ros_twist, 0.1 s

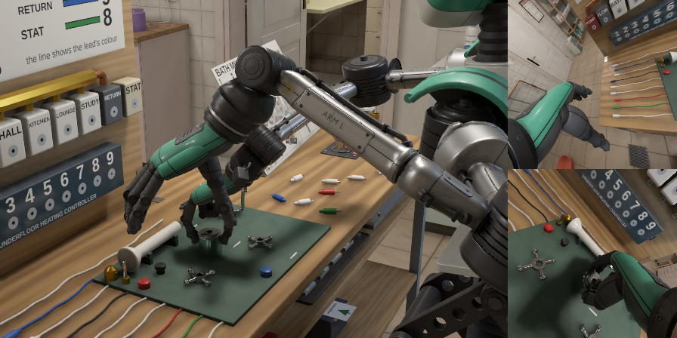R 503 144 44, 0 -1 -100, 96 26 0, 41, tips 15 20 124, 23 75 125, 6 76 125, -10 40 63, -21 39 57. L 312 494 273, 1 0 -100, -88 -47 -1, 96, tips 15 12 123, 21 -106 124, 4 -106 125, -13 -107 122, -28 -104 102. Base. Camera -152 1139 648, 46 -81 -36, -87 -49 0

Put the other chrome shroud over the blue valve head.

right_twist: {linear: {x: 0.001, y: 0.001, z: 0.076}, angular: {x: 0.00, y: 0.00, z: 0.00}}
right_gripper: {position: 0.026}
right_thumb: {thumb_x: 0.000, thumb_y: 0.000, thumb_z: 0.000}
right_index: {index_x: 0.000, index_y: 0.000, index_z: 0.000}
right_middle: {middle_x: 0.000, middle_y: 0.000, middle_z: 0.000}
right_ring: {ring_x: 0.000, ring_y: 0.000, ring_z: 0.000}
right_little: {little_x: -0.002, little_y: 0.001, little_z: -0.012}
left_twist: {linear: {x: 0.000, y: 0.000, z: 0.000}, angular: {x: 0.00, y: 0.00, z: 0.00}}
left_gripper: {position: 0.096}
left_thumb: {thumb_x: 0.000, thumb_y: 0.000, thumb_z: 0.000}
left_index: {index_x: 0.000, index_y: 0.000, index_z: 0.000}
left_middle: {middle_x: 0.000, middle_y: 0.000, middle_z: 0.000}
left_ring: {ring_x: 0.000, ring_y: 0.000, ring_z: 0.000}
left_little: {little_x: 0.000, little_y: 0.000, little_z: 0.000}
cmd_vel: {linear: {x: 0.000, y: 0.000}, angular: {z: 0.00}}
